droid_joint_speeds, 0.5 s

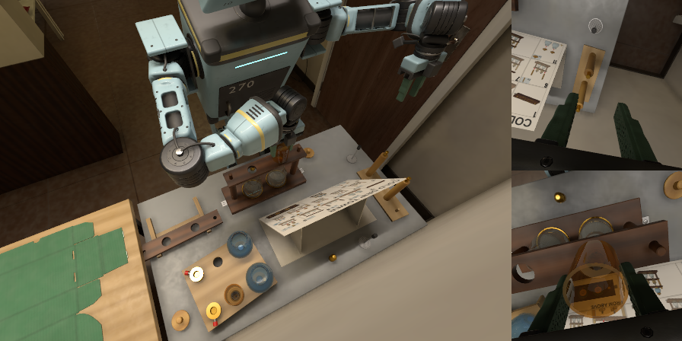R joints 106 15 -87 120 -95 95 -75, 331 -8 956, 0 0 -100, 1 100 0, 55. L joints 108 77 -60 122 96 -105 44, 404 384 1103, 18 0 -98, 0 100 0, 42. Torso joints 443. Base. Camera 719 -295 1604, -46 23 -86, 44 90 0

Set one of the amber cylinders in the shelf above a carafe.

[-0.02, 0.00, -0.03, 0.00, -0.04, -0.02, -0.01, 0.59, 0.00, 0.00, 0.00, 0.00, 0.00, 0.00, 0.00, 0.62, 0.000, 0.000, 0.000, 0.000]
